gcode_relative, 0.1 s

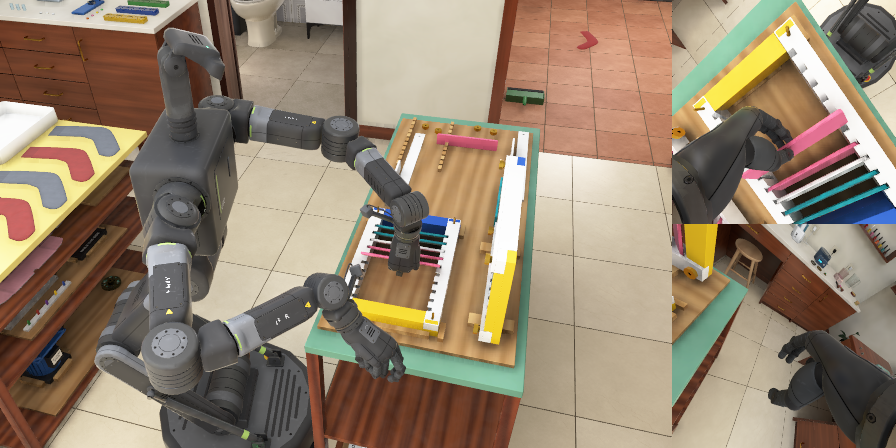R 455 -391 140, 0 0 -100, 93 -37 0, 50, tips 15 14 124, 24 79 126, 6 80 126, -10 40 66, -21 39 59. L 508 6 86, 9 68 -72, 17 71 69, 2, tips 15 -39 125, 24 -57 125, 6 -56 126, -10 -42 56, -22 -42 51. Base. Camera 452 -1198 1171, -7 78 -63, 100 7 -3

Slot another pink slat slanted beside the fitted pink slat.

T1 G91 G1 X0.0 Y0.0 Z0.0 A0.0 B0.0 C0.0 S50.1
T2 G91 G1 X1.7 Y1.4 Z-1.5 A0.0 B0.0 C0.0 S0.0
